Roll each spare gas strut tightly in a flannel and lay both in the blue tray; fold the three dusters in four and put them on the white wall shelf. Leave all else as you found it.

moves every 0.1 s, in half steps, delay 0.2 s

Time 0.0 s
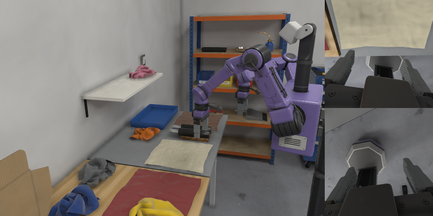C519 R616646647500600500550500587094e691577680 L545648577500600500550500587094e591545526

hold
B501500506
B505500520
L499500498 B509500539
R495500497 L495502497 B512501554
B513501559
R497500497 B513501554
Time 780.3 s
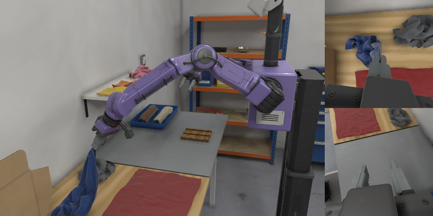C519 R528604630455564439413483546046e630585693 L432619492447584515551517584002e534540505

L526400517482536501500e531464534
L526398517483536499500e531470532
L526398517484536501500e527476534
L526404515484534501500e523482535
L518432511487524500500
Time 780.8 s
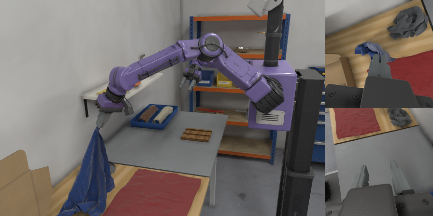C519 R528604630455564439413483546046e630585693 L438597495451586517570528565002e541532512

hold
hold
hold
hold
hold
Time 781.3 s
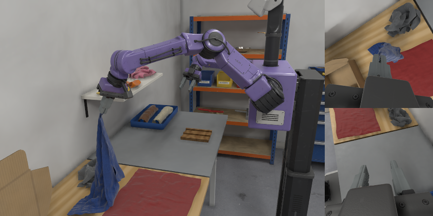C519 R528604630454564439413483546046e630585693 L441587497453587517578532554002e544530517

hold
hold
hold
L500500500
hold
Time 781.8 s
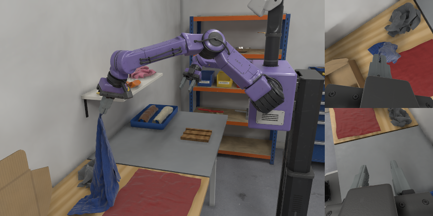C519 R528604630454564439413483547046e630585693 L441587497453587517578532554002e544530517

hold
hold
hold
hold
hold
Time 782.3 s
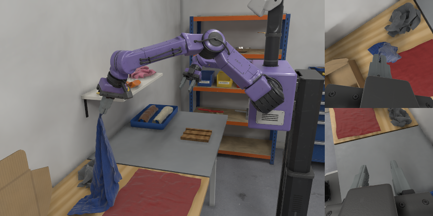C519 R528604630454564439413483547046e630585693 L440587497453587517578532554002e544530517

hold
hold
hold
hold
hold
hold
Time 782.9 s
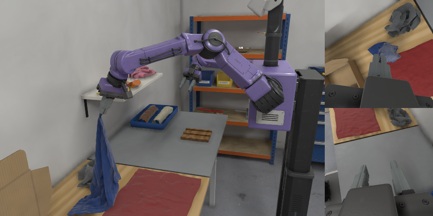C519 R528604630454564439413483546046e630585693 L440587497453587517578532554002e544530517

hold
hold
hold
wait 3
L482488489505490509500
L461478476510480518500
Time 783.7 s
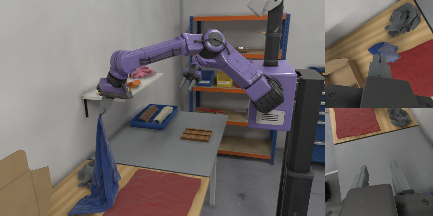C519 R528604630454564439413483546046e630585693 L440587497453587517578532554002e544530517

L446470466514470525500
L443468463515468529500
L442466461515466529500
L445466462515466529500
L445468464515466529500
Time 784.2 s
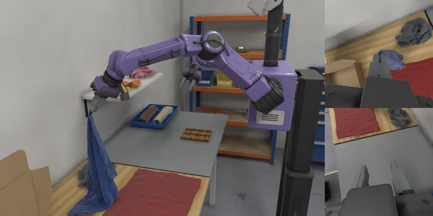C519 R528604630454564439413483547046e630585693 L432582492440578515564536568002e543531515

L447472464517466528500
L450478465514470525500
L454486466512476519500
L460492470509480516500
L462496472509480516500
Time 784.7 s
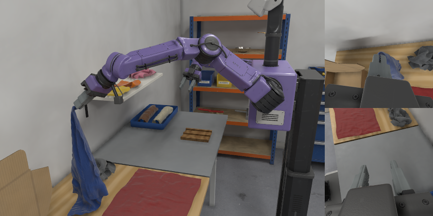C519 R528604630454564439413483547046e630585693 L421576484423564506539538584002e540533513

L465496473509480516500
L465498473511480515500
L465498473511482515500
L464502471508482514500
L468506472508482514500
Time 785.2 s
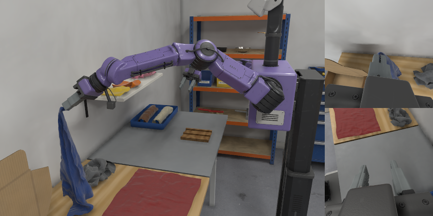C519 R528604630454564439413483547046e630585693 L413576478417555499522534591002e536538511

L472512477508482514500
L478524484507486510500
L486538490508490506500e492516486
L494552494
L497560497507496502500
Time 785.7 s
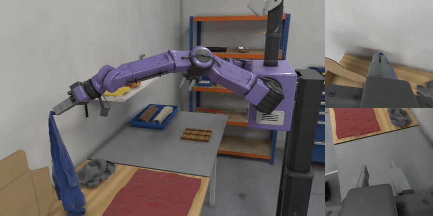C519 R528604630454564439413483547046e630585693 L406578473412548492508530595002e532544509

L500566500
L500568500506496500500
L502568501
L502568499506496500500
L502568499
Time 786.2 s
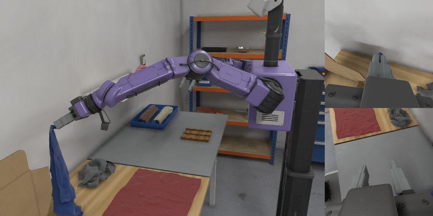C519 R528604630454564439413483547046e630585693 L406591473412547492505526596002e531547506

L502568499506498500500
L502568499506498500500
L502570501506498500500e492520475
L504570501506496498500e490524480
L504570501506496498500
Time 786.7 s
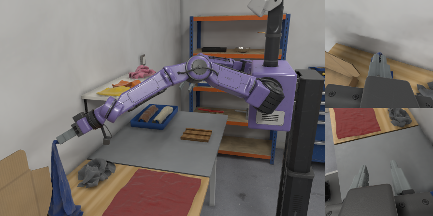C519 R528604630454564439413483546046e630585693 L406606473412547492503522597002e529550502

L504570501506496498500
L504570501506498498500
L502570501506498498500
L502570501506498498500
L504572499504496499500
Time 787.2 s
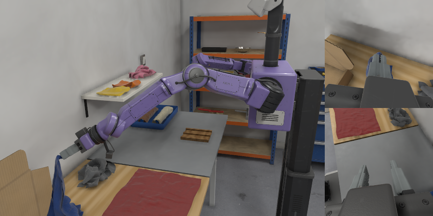C519 R528604630454564439413483547046e630585693 L407621473413549492501518598002e527557500

L504566501504496499500
L502546501
L502524499
hold
hold
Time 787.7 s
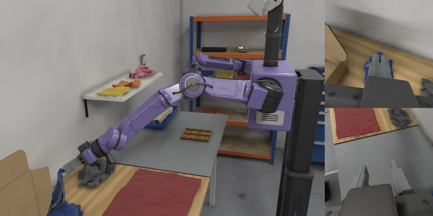C519 R528604630454564439413483547046e630585693 L407634473414550492500515599002e525566502

hold
L500500500
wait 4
L513516509503502497500
L524532518506504494500
L533546526506504492500
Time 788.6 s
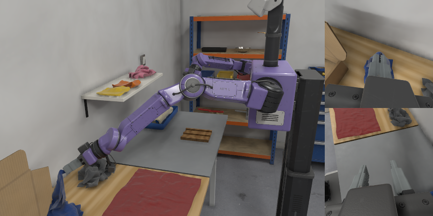C519 R528604630454564439413483546046e630585693 L407634473414550492500515599002e524567502

L534550529508504491500
L536552529508504491500
L536552529508506491500
L536552529506506492500
L538550530505506490500
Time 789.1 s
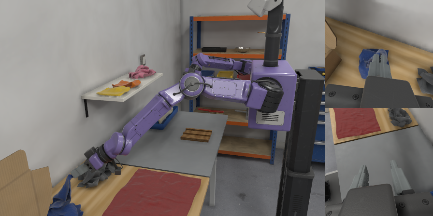C519 R528604630454564439413483547046e630585693 L413643478416555496503511599002e524567505

L538548530505504490500
L540546530505504490500
L538544530505506490500
L540542530505506490500e501502518
L541542531505506490500
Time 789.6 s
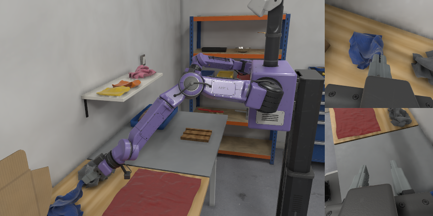C519 R528604630454564439413483546046e630585693 L421653484420560502507506600002e525567508

L541540531503506491500
L541540531503506491500
L541540531503506489500
L541542531505506488500
L538538530505506490500
